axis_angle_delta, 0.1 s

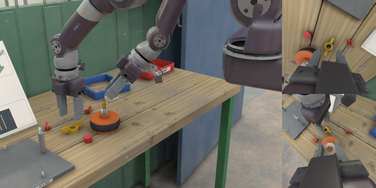R 496 116 925, 55 39 -74, 57 -82 0, 39. L 591 202 862, 1 0 -100, 100 3 1, 51. Base. Camera -71 905 1312, 46 -80 -38, -87 -50 -1

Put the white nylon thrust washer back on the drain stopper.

right position: 1.9 1.6 0.0; rotation: 0.63 -0.77 -0.06 0.2; gripper: 3.0
left position: -0.1 0.0 0.0; rotation: 0.00 0.00 1.00 19.6
base: 0.0 0.0 0.0
